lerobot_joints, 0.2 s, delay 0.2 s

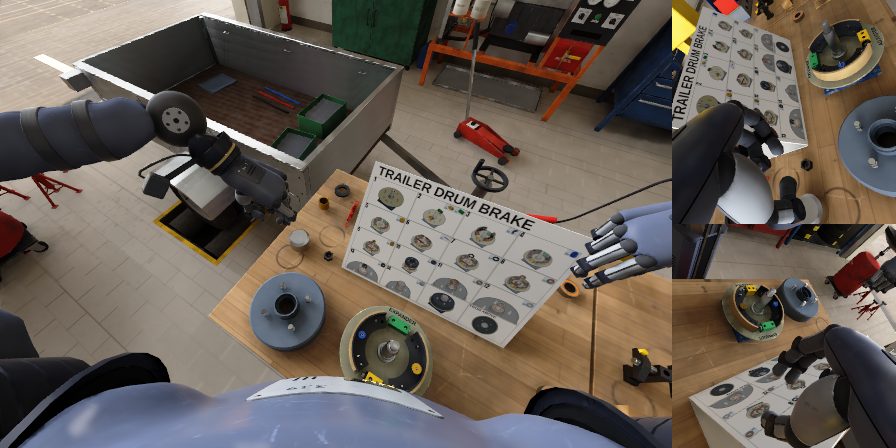R joints 86 101 -78 118 131 -91 -80, 292 -379 1152, 0 0 -100, -18 98 0, 36, tips 15 21 124, 24 72 126, 6 72 125, -10 40 66, -21 39 59. L joints 98 61 -102 120 119 -58 -51, 391 151 1093, -1 0 -100, 17 99 0, 13, tips 18 -27 106, 17 -66 108, 6 -43 74, -10 -40 66, -22 -39 60. Torso joints 799. Base. Head 4 56. Camera 122 6 1498, 56 4 -83, 7 -100 0
{"right_j1.pos": 86.2, "right_j2.pos": 101.2, "right_j3.pos": -77.6, "right_j4.pos": 118.4, "right_j5.pos": 131.2, "right_j6.pos": -91.4, "right_j7.pos": -80.0, "right_grip.pos": 37, "right_thumb_x.pos": 15.2, "right_thumb_y.pos": 20.8, "right_thumb_z.pos": 124.4, "right_index_x.pos": 24.0, "right_index_y.pos": 71.7, "right_index_z.pos": 125.6, "right_middle_x.pos": 6.1, "right_middle_y.pos": 71.8, "right_middle_z.pos": 125.3, "right_ring_x.pos": -9.8, "right_ring_y.pos": 40.4, "right_ring_z.pos": 66.3, "right_little_x.pos": -21.0, "right_little_y.pos": 39.2, "right_little_z.pos": 59.4, "left_j1.pos": 98.0, "left_j2.pos": 61.1, "left_j3.pos": -101.7, "left_j4.pos": 120.1, "left_j5.pos": 119.2, "left_j6.pos": -57.9, "left_j7.pos": -50.7, "left_grip.pos": 13, "left_thumb_x.pos": 17.6, "left_thumb_y.pos": -27.0, "left_thumb_z.pos": 106.0, "left_index_x.pos": 17.3, "left_index_y.pos": -66.4, "left_index_z.pos": 108.0, "left_middle_x.pos": 6.4, "left_middle_y.pos": -43.1, "left_middle_z.pos": 74.1, "left_ring_x.pos": -10.0, "left_ring_y.pos": -40.0, "left_ring_z.pos": 66.0, "left_little_x.pos": -21.6, "left_little_y.pos": -39.0, "left_little_z.pos": 59.5, "t1.pos": 798.9, "forward.pos": 0.0, "left.pos": 0.0, "turn_left.pos": 0.0, "pan.pos": 4.1, "tilt.pos": 56.1}

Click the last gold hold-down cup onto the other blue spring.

{"right_j1.pos": 86.2, "right_j2.pos": 101.6, "right_j3.pos": -77.7, "right_j4.pos": 118.5, "right_j5.pos": 131.3, "right_j6.pos": -91.4, "right_j7.pos": -80.3, "right_grip.pos": 38, "right_thumb_x.pos": 14.5, "right_thumb_y.pos": 21.2, "right_thumb_z.pos": 124.4, "right_index_x.pos": 24.0, "right_index_y.pos": 71.8, "right_index_z.pos": 125.6, "right_middle_x.pos": 6.1, "right_middle_y.pos": 71.9, "right_middle_z.pos": 125.3, "right_ring_x.pos": -9.8, "right_ring_y.pos": 40.2, "right_ring_z.pos": 65.6, "right_little_x.pos": -21.6, "right_little_y.pos": 39.2, "right_little_z.pos": 59.5, "left_j1.pos": 98.0, "left_j2.pos": 60.9, "left_j3.pos": -101.7, "left_j4.pos": 120.3, "left_j5.pos": 118.9, "left_j6.pos": -57.7, "left_j7.pos": -50.4, "left_grip.pos": 13, "left_thumb_x.pos": 17.6, "left_thumb_y.pos": -27.8, "left_thumb_z.pos": 106.0, "left_index_x.pos": 17.1, "left_index_y.pos": -66.4, "left_index_z.pos": 108.0, "left_middle_x.pos": 6.3, "left_middle_y.pos": -43.2, "left_middle_z.pos": 74.3, "left_ring_x.pos": -10.0, "left_ring_y.pos": -40.1, "left_ring_z.pos": 65.9, "left_little_x.pos": -21.3, "left_little_y.pos": -39.0, "left_little_z.pos": 59.6, "t1.pos": 798.9, "forward.pos": 16.8, "left.pos": 0.6, "turn_left.pos": 4.2, "pan.pos": 4.1, "tilt.pos": 56.1}
